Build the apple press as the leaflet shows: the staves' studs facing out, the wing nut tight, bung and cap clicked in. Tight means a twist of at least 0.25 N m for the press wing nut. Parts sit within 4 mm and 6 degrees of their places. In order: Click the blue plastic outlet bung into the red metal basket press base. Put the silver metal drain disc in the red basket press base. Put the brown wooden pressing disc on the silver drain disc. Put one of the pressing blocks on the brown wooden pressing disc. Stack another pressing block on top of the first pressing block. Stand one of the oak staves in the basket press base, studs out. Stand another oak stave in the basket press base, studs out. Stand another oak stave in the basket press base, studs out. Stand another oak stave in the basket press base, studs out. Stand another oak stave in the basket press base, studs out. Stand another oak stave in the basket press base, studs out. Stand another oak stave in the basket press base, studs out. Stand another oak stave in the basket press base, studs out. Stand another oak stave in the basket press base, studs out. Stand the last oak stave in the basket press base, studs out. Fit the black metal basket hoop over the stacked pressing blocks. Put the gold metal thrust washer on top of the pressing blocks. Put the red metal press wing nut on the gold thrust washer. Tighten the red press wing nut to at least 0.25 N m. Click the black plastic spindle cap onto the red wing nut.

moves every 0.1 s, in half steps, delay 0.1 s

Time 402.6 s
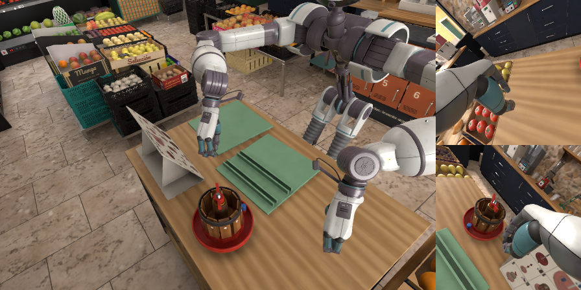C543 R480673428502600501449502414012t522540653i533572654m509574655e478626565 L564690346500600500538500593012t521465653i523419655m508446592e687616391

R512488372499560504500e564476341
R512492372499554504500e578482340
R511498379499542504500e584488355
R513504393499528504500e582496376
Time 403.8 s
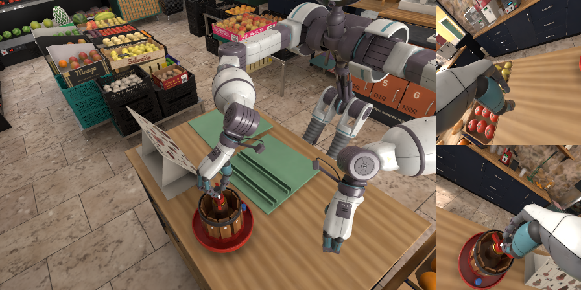C543 R485673385500600500411500454013t522540653i534572654m509574655e504622514 L564690346500600500538500593012t521465653i523419655m508446592e687616391

R500502500
R499506502
R497510500502500501500
R497512500
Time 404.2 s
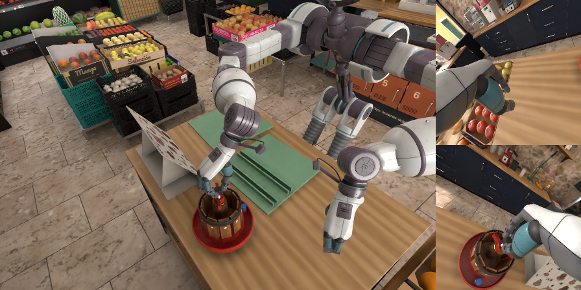C543 R485673385500600500411500454013t522539653i534572654m509573654e504623514 L564690346500600500538500593012t521465653i523419655m508446592e687616391

R498512499
R500512500
R500510500
R500510500
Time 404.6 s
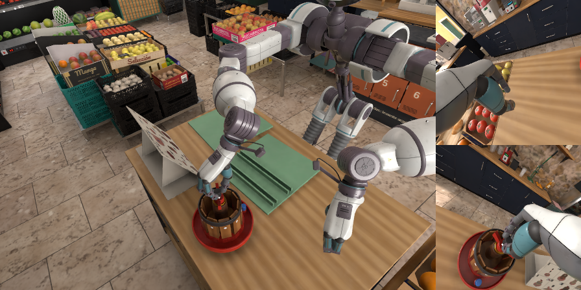C543 R484676385500600501411500454013t522539653i534572654m508573654e504624514 L564690346500600500538500593012t521465653i523419655m508446592e687616391

R500514500
R500514500
R500514500
R500518500t500519495m500490496
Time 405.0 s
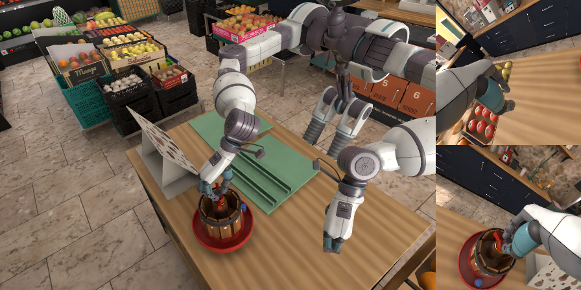C543 R484677385499600501411500454013t522539653i534571654m508573654e504625514 L564690346500600500538500593012t521465653i523419655m508446592e687616391

R500522500t501521493i498492497m500488495
R498524499t501523493i498491497
R500528497
Rt502524493i498490497m499489496
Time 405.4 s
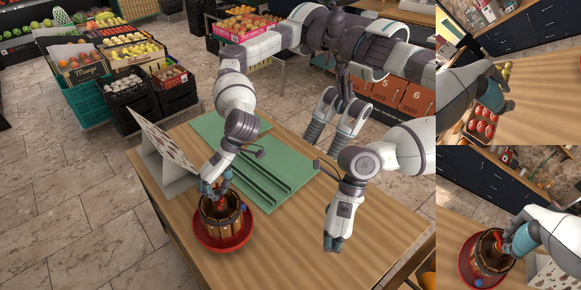C543 R484678385499600500411499454013t522539653i533571654m509573654e504626514 L564689346500600500538500593012t521465653i523419655m508446592e687616391

R500528497
hold
hold
R501514498t501512497i499495498m500494498e498498503
R503500500500500500500t500500499i500499500m500499500e496490505
